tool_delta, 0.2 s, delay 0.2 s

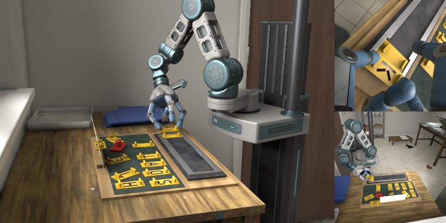R 7 376 1326, 16 78 -61, -97 0 -25, 53, tips 0 -38 158, 62 0 158, 0 35 158, 24 0 98. Camera 425, 0 24 97, 100 -1 0

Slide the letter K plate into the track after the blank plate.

R518500520500500500485t500511497i500500500m500481493r500500500
